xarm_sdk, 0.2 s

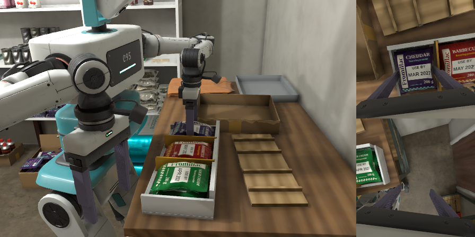R 270 -360 168, 0 0 -100, -14 -99 0, 97. L 293 168 77, 0 0 -100, 16 -99 0, 113. Base. Camera 567 -785 560, -30 87 -40, 95 31 -3
right.set_servo_cartesian([269.5, -359.9, 168.1, -179.9, -0.2, -8.2])
right.set_gripper_position(646)
left.set_servo_cartesian([292.6, 168.2, 77.1, 179.8, 0.2, 9.3])
left.set_gripper_position(753)
base.move(0.0, 0.0, 0.0)

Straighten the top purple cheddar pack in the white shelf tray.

right.set_servo_cartesian([269.3, -359.8, 167.8, -179.9, -0.2, -8.2])
left.set_servo_cartesian([292.6, 168.2, 84.6, 179.8, 0.2, 9.3])
